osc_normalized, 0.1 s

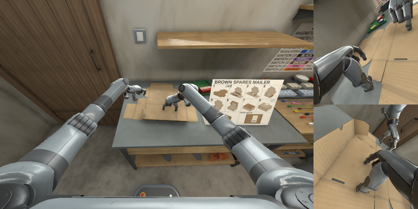R 630 -96 817, 2 3 -100, 21 98 3, 50, tips 16 0 124, 28 91 126, 6 44 72, -13 40 64. L 745 137 832, 15 -19 -97, -62 75 -24, 35, tips 17 -11 112, 27 -81 113, 6 -44 75, -13 -40 67. Base. Head 0 48. Camera 122 1 1423, 67 0 -74, 0 -100 0

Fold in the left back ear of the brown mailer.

[0.000, 0.000, 0.000, 0.000, 0.000, 0.000, -0.14, 0.000, 0.000, 0.000, 0.000, 0.000, 0.000, 0.000, 0.000, 0.000, 0.000, 0.000, 0.000, 0.003, 0.008, -0.037, 0.000, 0.000, 0.000, 0.27, 0.000, 0.000, 0.000, 0.000, 0.000, 0.000, 0.000, 0.000, 0.000, 0.000, 0.000, 0.000, 0.000, 0.000, 0.000, 0.000, 0.000]
